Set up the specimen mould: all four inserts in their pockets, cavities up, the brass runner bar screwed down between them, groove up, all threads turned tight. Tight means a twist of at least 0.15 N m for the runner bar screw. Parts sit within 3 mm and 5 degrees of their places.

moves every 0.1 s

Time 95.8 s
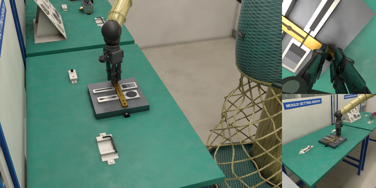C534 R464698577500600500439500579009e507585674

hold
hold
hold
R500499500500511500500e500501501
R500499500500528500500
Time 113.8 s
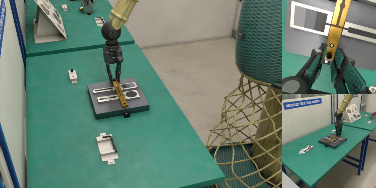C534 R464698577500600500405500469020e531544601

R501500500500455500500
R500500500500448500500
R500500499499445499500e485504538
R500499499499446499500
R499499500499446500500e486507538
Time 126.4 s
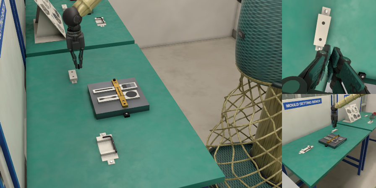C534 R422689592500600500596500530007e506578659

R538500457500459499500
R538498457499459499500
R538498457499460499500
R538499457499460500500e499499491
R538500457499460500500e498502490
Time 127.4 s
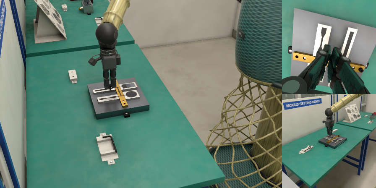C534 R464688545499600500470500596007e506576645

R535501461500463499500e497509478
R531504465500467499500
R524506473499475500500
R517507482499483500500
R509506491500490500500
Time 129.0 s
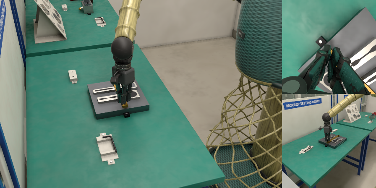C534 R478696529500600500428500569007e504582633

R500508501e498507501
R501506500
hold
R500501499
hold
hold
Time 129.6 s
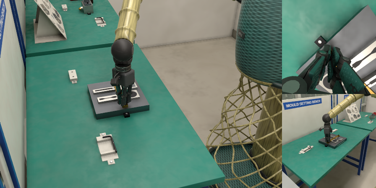C534 R478697530500600500428500569007e504584633

R500501499500517500500
R500501499500535499500e503492494
R500501499500545500500
R500501499500550500500e505486489
R500501499500553500500
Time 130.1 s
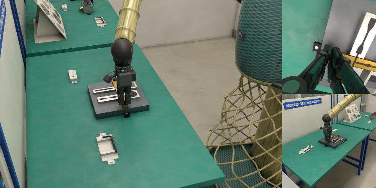C534 R478697530500600499483501599007e505579629

R500501499501553500500e507484486
R500501500501554500500
R500502500501554500500
R500502500501554500500e511482481
R500502500501555500500
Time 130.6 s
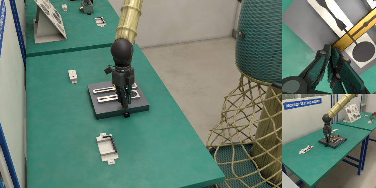C534 R478697530500600499575500566007e510569621

R500502500501555500500
R500502500501555500500e514482476
R500502500501554500500
R500502500501554500500
R500502500501554500500
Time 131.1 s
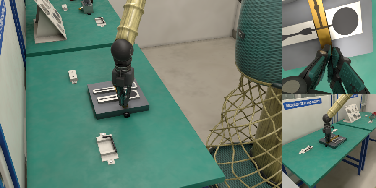C534 R478697529500600498595499467007e519559608

R500502500502555500500e518486471
R500502501502555499500
R500502501501555499500
R500502501501554500500
R500502501502554500500
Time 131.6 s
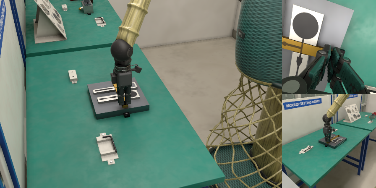C534 R478697529500600498519498402007e529552593

R500501501502552500500
R500501501502548500500e519496473
R500501501501546500500e511499484
R500501501501546500500e504500493
R500501501501545500500e501501496
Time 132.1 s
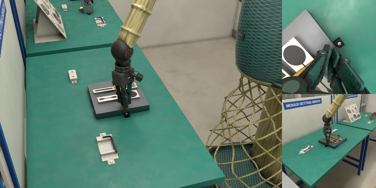C534 R478697529500600499433499426006e537549582

R500501501501542500500e498501502
R500501501501537500500e494502507
R500501501501523500500e493502508
R500501501501510500514
hold
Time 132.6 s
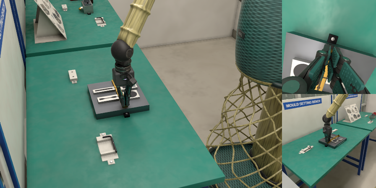C534 R478698529500600499404500472011e535550585

hold
hold
hold
hold
R500500500499482500500
R500500500499464500500e483505523
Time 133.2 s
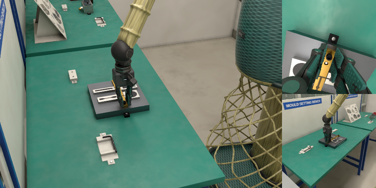C534 R478698529500600499408500462021e534550586

R500500501500454500500
R500500500500448500500
R501500499500446500500e478513531
R500500499499445500500
R500500500499446499500
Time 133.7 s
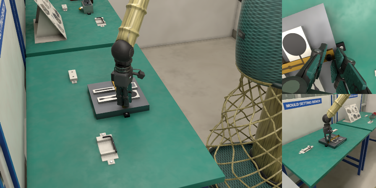C534 R478698529500600499480499402021e522556602

R500499500500446499500
R501500499500446500500e482518527
R501500499499445500500
R500500500499445500500
R500500500499445500500e486520523
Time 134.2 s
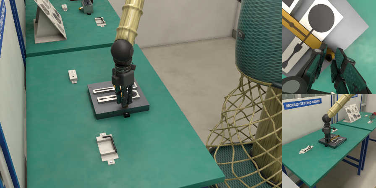C534 R478698530500600500575500434021e513565616

R501500499499446500500
R500500500499446500500e488520520
R500500500500445500500
R500500500500446500500e490520516
R501500499499447500500
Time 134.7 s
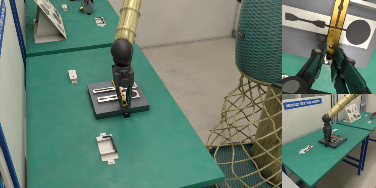C534 R478698530500600500595500532021e507576626

R500500499499448500500e493517514
R500500500499448501500
R501501500500448500500e494517511
R500500499500448500500
R500500500499448500500e495516510
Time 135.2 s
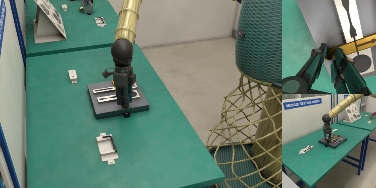C534 R478698529500600500525500597021e503585633

R500500500499448500500
R501500500500448500500e496515507
R500499499500451501500
R500500499499456500500e497512506
R501500500499470500500
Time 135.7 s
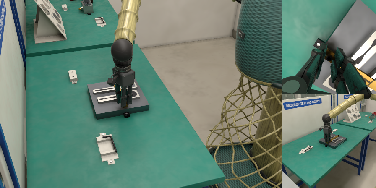C534 R478698529500600499436501577021e501592637

R500501501500487500500
hold
R501500499500500500479
hold
hold
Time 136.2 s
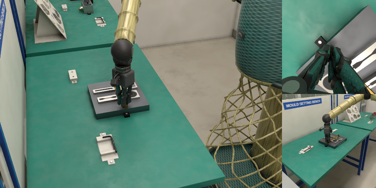C534 R478698530500600500427501569007e501593637

R500499499
hold
R500499499500511500500
R500499499500528500500e502492498
R501499499500541500500e506477488
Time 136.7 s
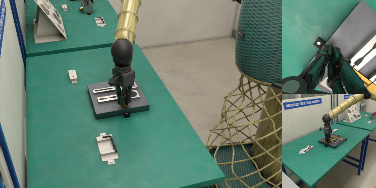C534 R478698530500600499443501582007e502591637

R500499499501548500500
R500499499501552500500
R500499499501552500500
R500499499501552500500e507482488
R500499499501552500500
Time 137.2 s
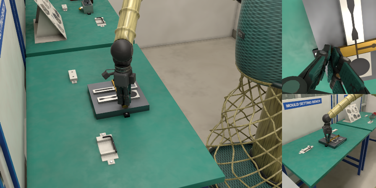C534 R478698530501600499534500594007e505579629

R500499500501553500500e508482486
R500499500501554500500
R500499500501554500500e510481483
R500499500501554500500
R500499500501555500500e512480480
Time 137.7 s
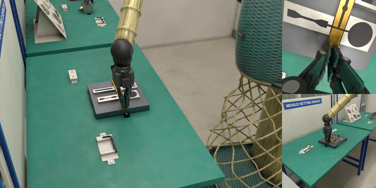C534 R478698530501600499598500519007e511569620

R500499500501555500500
R500499500502554500500e514481476
R500499500502554500500
R500499500501553500500
R500499500501550500500e516485476
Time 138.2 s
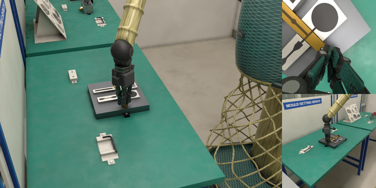C534 R478698529500600499566499425006e519559608

R500499500501547500500e512490482
R500499501501549500500
R500499501501552500500e517489474
R500499501502554500500
R500499501502555500500
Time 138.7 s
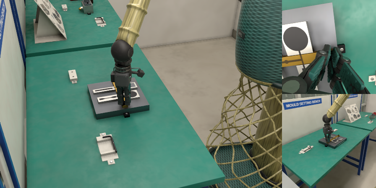C534 R478698529500600499475499403006e527553595

R500499501501555500500e521492470
R500499501501554500500
R500499501501548500500e510497485
R500499501502540500500e498500502
R500499501501525500500
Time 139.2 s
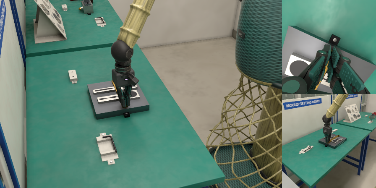C534 R478698529500600499407500463006e534550586

R500499501500510500514e499500502
R500499501
hold
hold
R500500500500500500500
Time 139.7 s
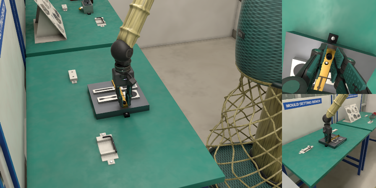C534 R478698530500600499404500472021e533550586

hold
hold
R500500500500482500500
R501500500500464500500
R500500500500454500500e482507526
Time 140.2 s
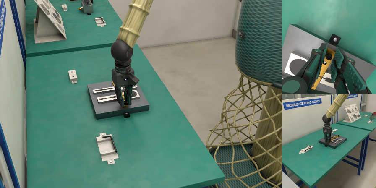C534 R478698530500600500415500447021e531551590

R501500500499448500500
R500500500499446500500
R500500499500445500500e480514529
R500500499500446500500
R500500500499446500500
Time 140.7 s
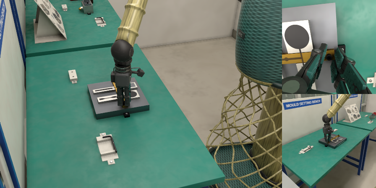C534 R478698529500600500501500400021e520558606

R501500500499446500500e482518528
R501500499500445500500
R500500499500445500500
R500500499500446500500e486520523
R501500500499446500500
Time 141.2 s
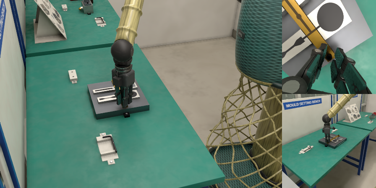C534 R478698529500600500587500451021e511568619

R500500501499446500500
R500500500500446500500e490520518
R501500499500446500500
R500500500500447500500e492518515
R500500500499447500500
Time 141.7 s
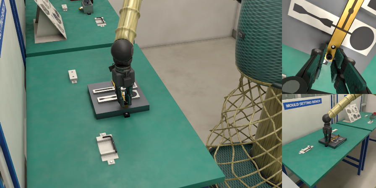C534 R478698530500600500587500550021e506578628

R500500499499448500500e493518512
R501500499500448500500
R500500500500448500500e495515510
R500500500499448500500
R500500500499448500500e496514509
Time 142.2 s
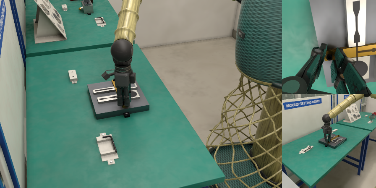C534 R478698530500600499505501600021e503587634

R501500500500449500500e496516508
R501500499500451500500
R500500499499455500500
R500500500499469500500e498508504
R500500500500487500500
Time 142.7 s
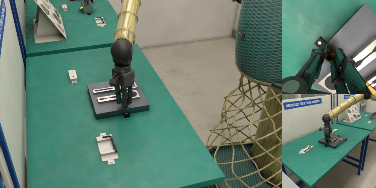C534 R478698530501600499429501571021e501593637

hold
R501499500500500501479
R501499500
hold
hold
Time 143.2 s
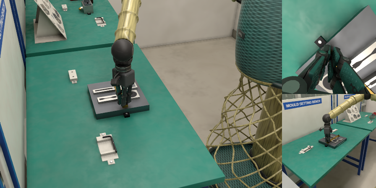C534 R478698530500600499427500569007e501593637

hold
R500500499500511500500
R500500499500528499500e501495497
R500500499500541500500e504484492
R500500499500549500500
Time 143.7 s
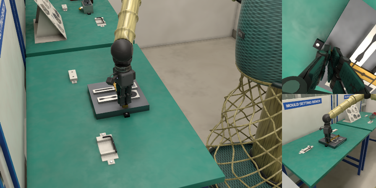C534 R478698530500600499457501590007e502589636

R500500499501552500500e505483489
R500500499501552500500
R500500499501553500500e506483489
R500500499501553500500
R500500499501552500500e506485489
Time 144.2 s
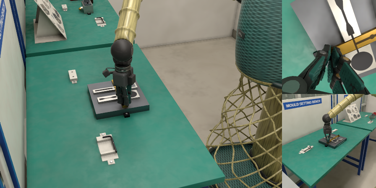C534 R478698530500600499553500585007e505580630

R500500499501552500500
R500500500500553500500e508482486
R500500500501554500500
R500500500501554500500e510481482
R500500500501554500500
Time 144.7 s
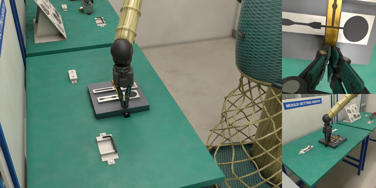C534 R478698530501600499600499500007e510570622

R500500500501555500500e512481479
R500500500501555500500
R500500500502555500500e515482476
R500500500502554500500
R500500500501554500500
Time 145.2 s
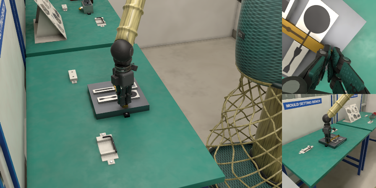C534 R478698529500600499550499414007e517560610

R500500500501555500500e518484472
R500500501501555500500
R500500501501554500500
R500500501502554500500e520489469
R500500501502555500500
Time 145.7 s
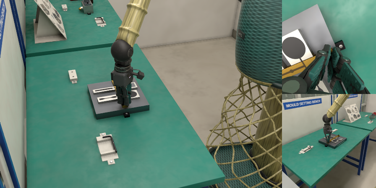C534 R478698529500600499450499413007e528553595

R500500501502553500500e520492471
R500500501502546500500e513496481
R500500501501535500500e505499493
R500500501501520500500e501500499
R500500501501508500514
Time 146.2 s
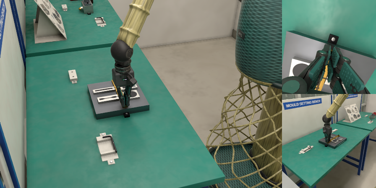C534 R478698529501600499405500470007e533551587

hold
hold
hold
hold
hold
R500499500499482500500
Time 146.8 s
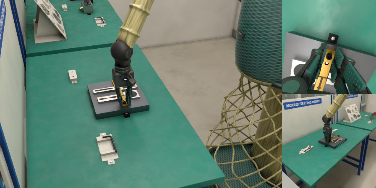C534 R478698530501600500404500472021e533551587

R500500500499464500500
R500500501500454500500e482507525
R500500500500448500500
R500500499499445500500
R501500499499445500500e480515530
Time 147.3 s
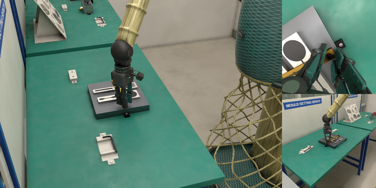C534 R478698530500600500460500408021e524555600

R500500500499446500500
R500500500499446500500
R500500499500446500500e482519526
R501500499500446500500
R500500500499446500500
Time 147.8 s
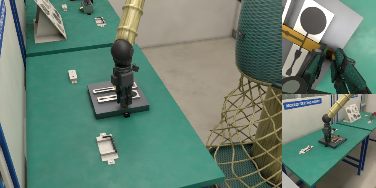C534 R478698529500600500559500420021e514564615

R500500500499445500500e487519522
R501500500500445500500
R500500500500446500500e488521519
R500500499499446500500
R501500500499446500500e491519516
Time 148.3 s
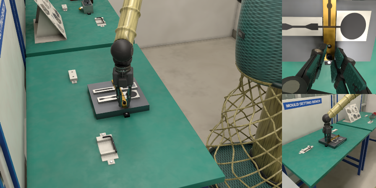C534 R478698530500600500599500511021e507575626

R501500500499446500500
R501500500500447500500e493518513
R500500499500448500500
R500501499499448500500e494517510
R500500500499448500500
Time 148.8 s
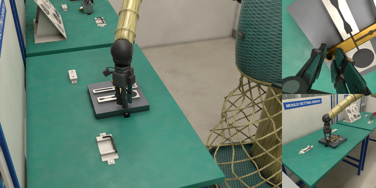C534 R478698529500600499543500590021e504584632

R500500500500448500500e496514509
R501499499500449501500
R500500500499448500500e496515508
R500499500499451500500
R500501500499456500500e497512506
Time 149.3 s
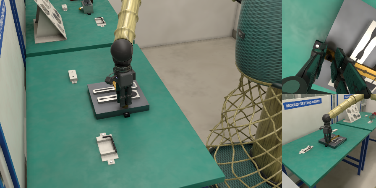C534 R478698530500600499449501586021e502591637

R501500499500469500500
R500500499500487500500
hold
R500500501500500500479
hold
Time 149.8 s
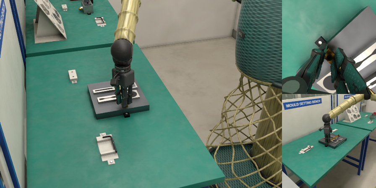C534 R478698530500600499427501569017e501593637

hold
hold
hold
R500501499500511500500
R500501499500528500500e501496496
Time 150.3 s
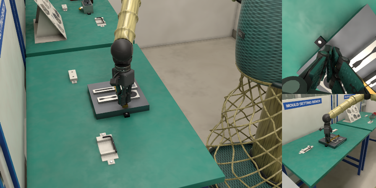C534 R478698530501600499432501574004e501592637

R500501499500541500500e504485492
R500501499501548500500
R500501499501552500500e505483489
R500501499501553500500
R500501499501552500500e505485490
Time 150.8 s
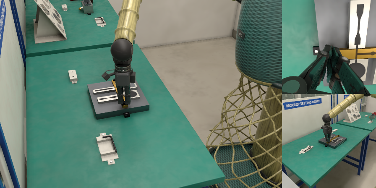C534 R478698530501600499516501599003e504584632

R500501499501552500500
R500501499501552500500e506485489
R500501499501552500500
R500501500501552500500e507484486
R500501500501553500500
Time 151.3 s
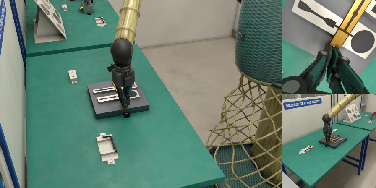C534 R478698530501600499591500541003e507575626

R500501500501554500500e510481482
R500501500501554500500
R500501500501554500500e512481479
R500501500502555500500
R500501500502555500500e514482475
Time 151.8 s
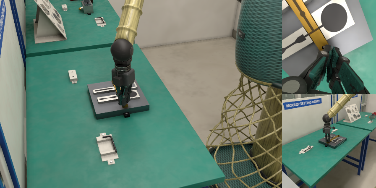C534 R478697530500600499581499441003e514564616

R500501500501554500500
R500501500501554500500
R500501500501555500500e518484472
R500501500502555500500
R500501501502554500500
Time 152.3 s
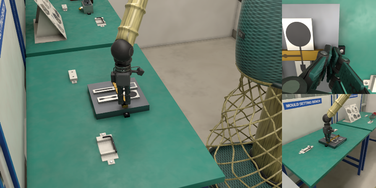C534 R478697529500600499489499401003e523555602

R500501501501554500500e519489471
R500501501501554500500
R500501501501553500500
R500501501501546500500e515496477
R500501501502536500500e506500491
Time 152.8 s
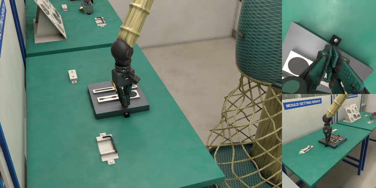C534 R478697529500600498411499454003e533550588

R500501501501520500500
R500501501501507500514e498501502
hold
R500501501500500500500
hold
